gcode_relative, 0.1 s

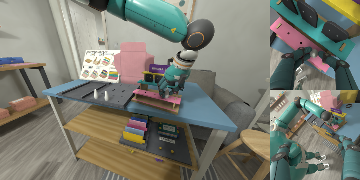R 382 -94 411, -8 83 -55, 88 -20 -43, 126, tips 0 -75 146, 12 74 147, -12 74 147. L 538 230 74, 26 34 -90, 78 -63 -1, 18, tips 0 17 145, 12 -16 146, -12 -20 147. Base. Head 46 23. Camera 172 66 250, 64 66 -40, 72 -70 0

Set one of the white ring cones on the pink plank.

T2 G91 G1 X-0.4 Y0.4 Z3.0 A0.0 B0.0 C0.0 S19.5
T2 M100 (thumb) 0.0 3.2 -0.3
T2 M100 (index) 0.0 -2.8 0.0
T2 M100 (middle) 0.0 -2.8 0.2
